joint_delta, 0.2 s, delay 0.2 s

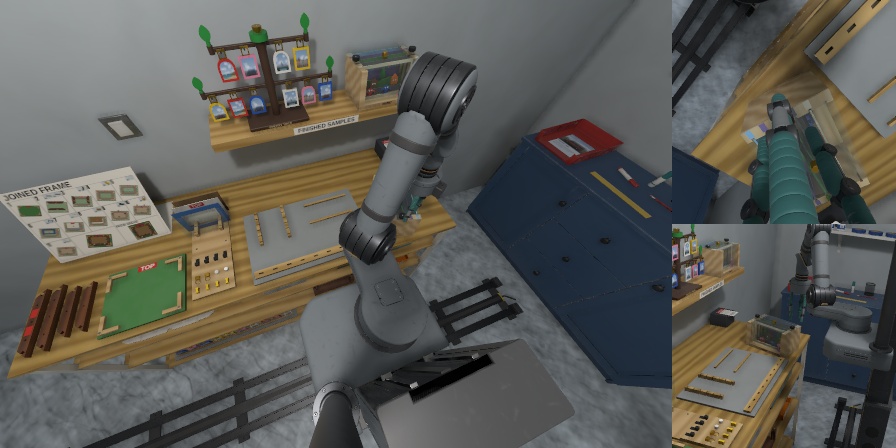R joints 2 57 17 128 -10 39 114, 360 -250 216, 1 0 -100, 6 100 0, 48. Torso joints 864. Camera 6 144 864, 51 -18 -84, -34 -94 0

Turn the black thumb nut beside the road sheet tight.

R510531386556476579440531
